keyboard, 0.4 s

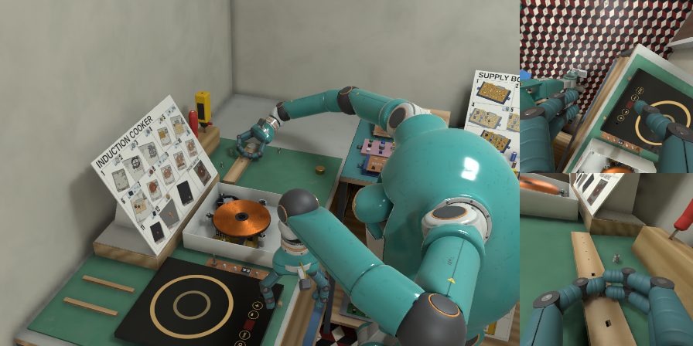R -61 941 1541, -66 42 -62, -75 -31 59, 0, tips 0 -9 130, 12 4 129, -12 6 130. L 74 778 708, 1 100 0, -99 1 -12, 78, tips 0 48 146, 12 -47 147, -12 -47 147. Base. Camera 976, 0 55 83, 100 -1 0

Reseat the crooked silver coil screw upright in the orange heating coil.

R> f1 thumb 0 0 -1
